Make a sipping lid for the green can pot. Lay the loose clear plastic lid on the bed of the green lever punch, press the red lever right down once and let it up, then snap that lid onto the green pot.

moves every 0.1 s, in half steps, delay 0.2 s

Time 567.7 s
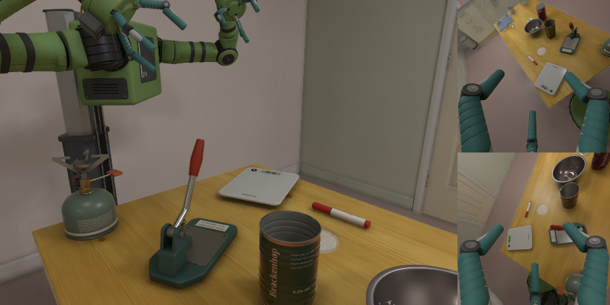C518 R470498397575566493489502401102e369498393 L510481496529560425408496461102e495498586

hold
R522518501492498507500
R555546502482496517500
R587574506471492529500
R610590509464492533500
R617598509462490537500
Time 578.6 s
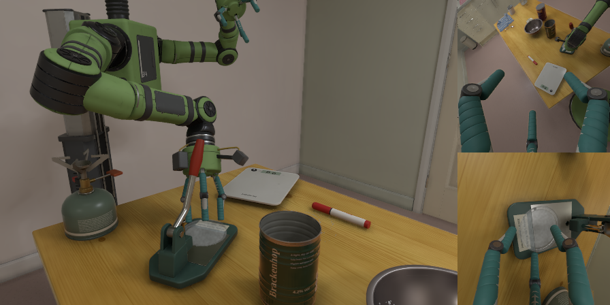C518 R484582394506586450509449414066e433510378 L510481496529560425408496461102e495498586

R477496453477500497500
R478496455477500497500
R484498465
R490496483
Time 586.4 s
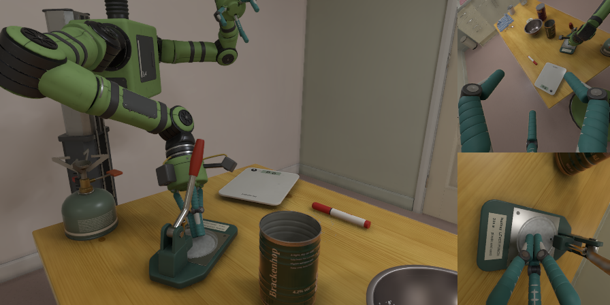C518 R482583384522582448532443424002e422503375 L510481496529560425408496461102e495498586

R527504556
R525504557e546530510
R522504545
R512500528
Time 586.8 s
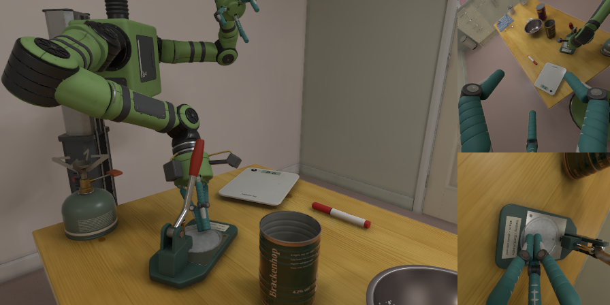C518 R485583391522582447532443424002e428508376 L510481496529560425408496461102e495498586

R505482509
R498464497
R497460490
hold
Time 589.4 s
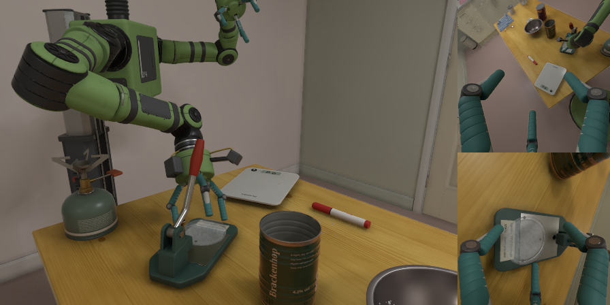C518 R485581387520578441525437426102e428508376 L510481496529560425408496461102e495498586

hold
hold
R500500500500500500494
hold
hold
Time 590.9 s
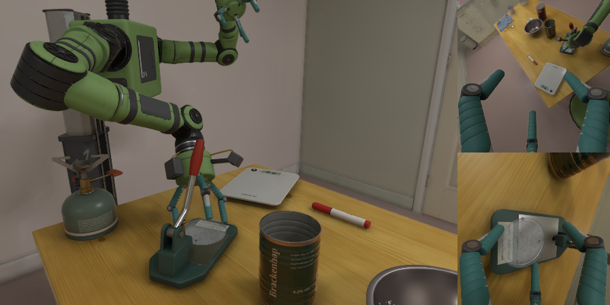C518 R485580387520578441525437426100e428508376 L510481496529560425408496461102e495498586

R515456563
R511468549
hold
R503492512
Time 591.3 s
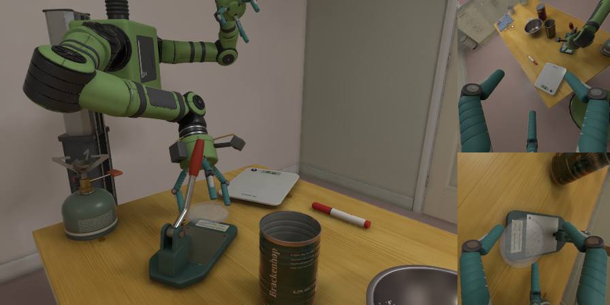C518 R487573396521578441525437426100e434510378 L510481496529560425408496461102e495498586

hold
hold
hold
R522478533500488500500 L500500500500500500460
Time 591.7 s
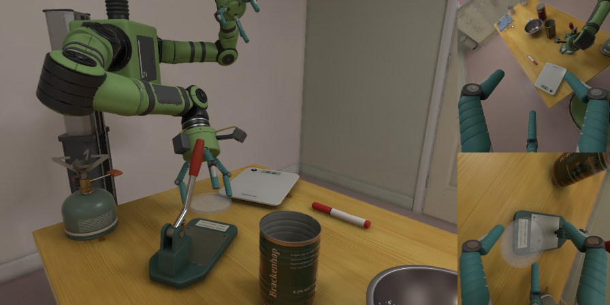C518 R488572399520578441525437426100e435511378 L510481496529560425408496461102e495498586

R545454564500476500500 L502502499498502501460
R565432594500464500500e577510528 L508514498494510506460
R574422605500460500500e591504534 L517528497487518513464
R576420611500456500500e600482538 L525542495481526519500
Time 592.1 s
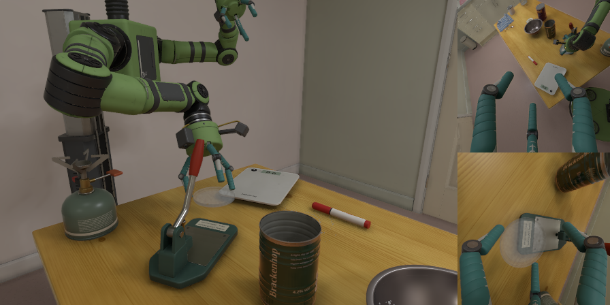C518 R492567405526578443532437429100e440512380 L510481496528560425408495462057e495499586

R572418613500454500500e601462540 L526548494478530522500
R565416613499450498500e596438540 L527548491478532522500
R559414609499448498500e586418539 L524548490477532521500
R549416606500446500500e573408540 L524548490477532521500
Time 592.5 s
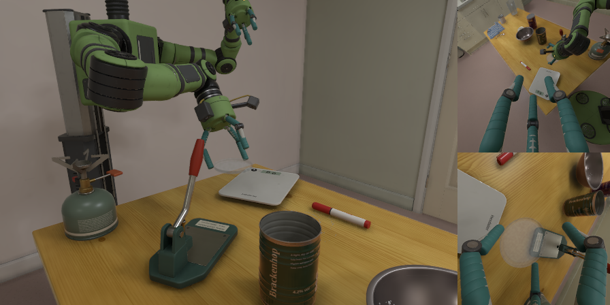C518 R504555422538578450547437438100e455509386 L514488495511554416404482477042e494510587

R542416601500446500500e558416535 L524548490477532521500
R535418598500446500500e545430532 L525548492478532522500e494540483
R529420595500446500500 L525548492478534522500e496548463
R522424592500446500500 L525548492478532522500
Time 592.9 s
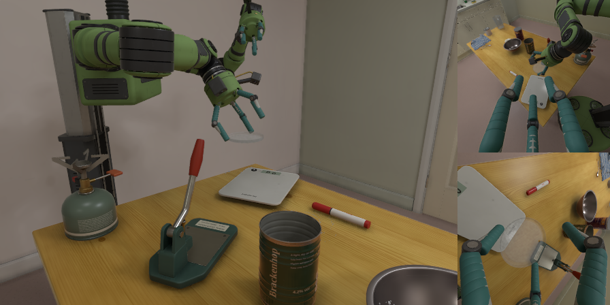C518 R511542438551578462563437454100e466496391 L518495493490544411405470496042e492519584

R518424589500446500500 L525546492477532521500
R517426587500446500500 L525548492478532522500
R516426586500446500500 L526548494478532522500
R514426585500446500500 L526548494478532522500
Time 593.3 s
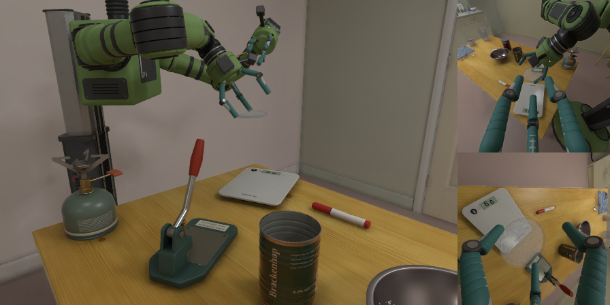C518 R514530452559578478573437473100e470489395 L522502492470531410410460516042e492525577

R514426585502446499500 L526548494478532522500
R512426586502446499500 L525546492478532522500
R512428582502448499500 L523546488479532520500
R508446560500462500500 L514544480479532520500
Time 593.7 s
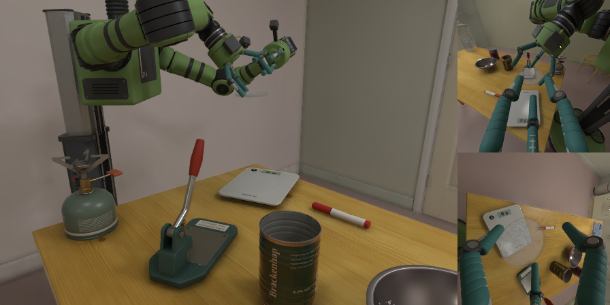C518 R516519465563578495578437495100e472484399 L526509491452516414419453536042e494526568

R505468536500476500500 L502540468481528519500
L485530460488520514500
L472518454493512509500
L464508452
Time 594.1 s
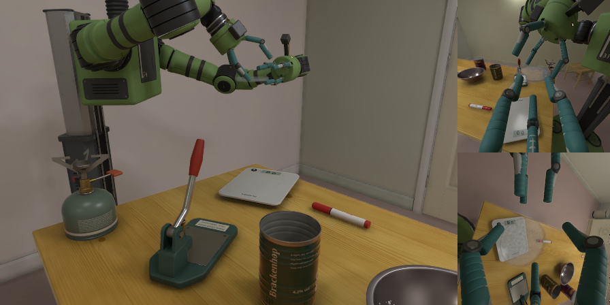C518 R517513472563578505578437507100e473481401 L527515489440503420430451551042e496523558

L463502454
L473500467
hold
L493500492
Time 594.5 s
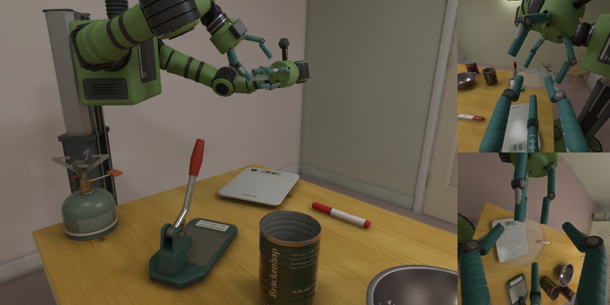C518 R517512473563578506577437508100e473481401 L522516481437500423433450555042e495526553

hold
hold
hold
L500500500500500500467
hold
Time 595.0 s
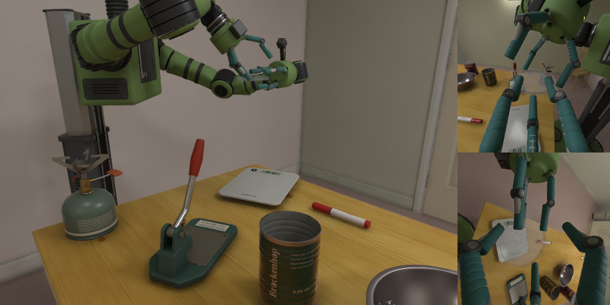C518 R517512473563578506577437508100e473481401 L521516480437500423433450555042e494527553

hold
hold
hold
hold
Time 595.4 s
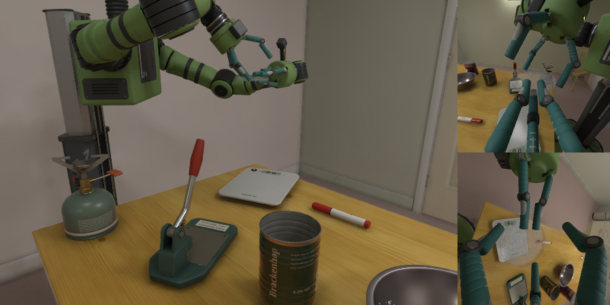C518 R517513473562578506577437508100e473481401 L521516480437500423433450555013e494527553

R500500500502500499510 L500500500498500501495
hold
R487498498503500498500
R466494497504500495500
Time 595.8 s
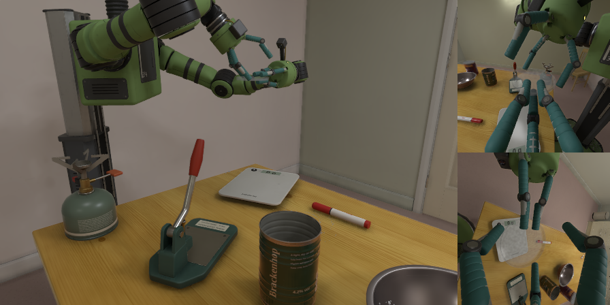C518 R517512473563578506577437508102e473481401 L521516480437500423433450555013e494527553

R456492496506500494500 L500500500515500517500
L499500498541500550500
R480496498 L500500500570500582500
L500500500587500602500
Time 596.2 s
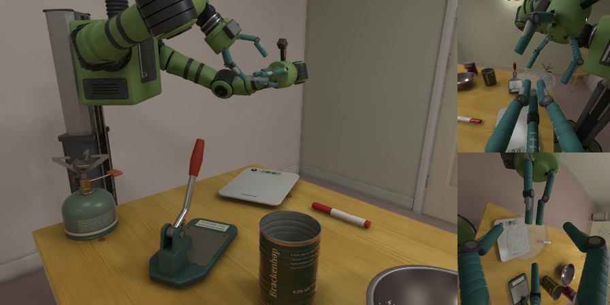C518 R512512472565576508576435506102e472481399 L521516480437500423437443552013e494527553

L503500501593500612500
L501500502595500616500
L500500500596500617500
L500500500596500617500
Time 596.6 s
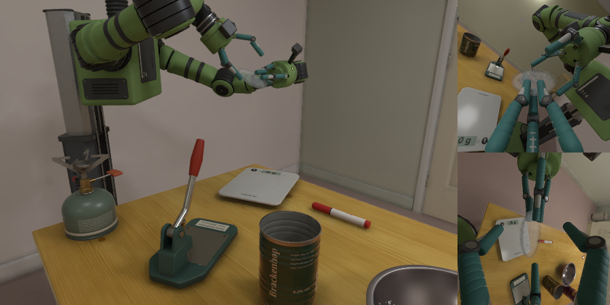C518 R511511472565576508576435506102e471481399 L521516480437500423481403515013e495526555

L500500500598500616500
L500500500598500616500
L500500500598502616500
L500500500596500617500
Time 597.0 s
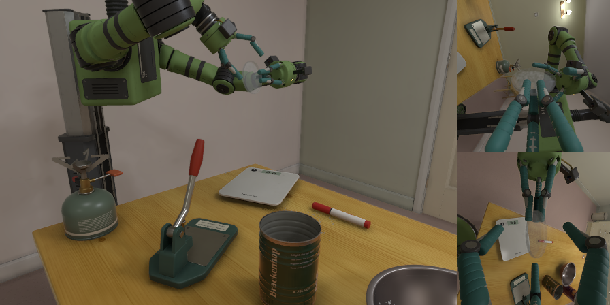C518 R511511472565576508576435506102e471481399 L521516480437500422533410473013e496524556

L500500500596500617500
L500502500596500617500
L500500500597500615500
L501500502597500615500
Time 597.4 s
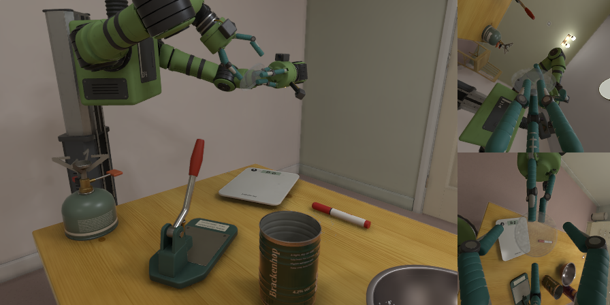C518 R511511472565576508576435506102e471481399 L521516480437500423575476439013e497521559

R505500501 L500500500582500598500
R517500501 L500500500554500568500
R528500504
R535500504
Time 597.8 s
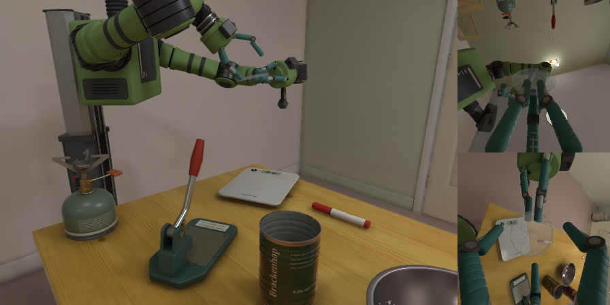C518 R512511472565576508576435506102e471481399 L521516480437500422570543443013e498519561

R533500504
Re502496503
hold
hold
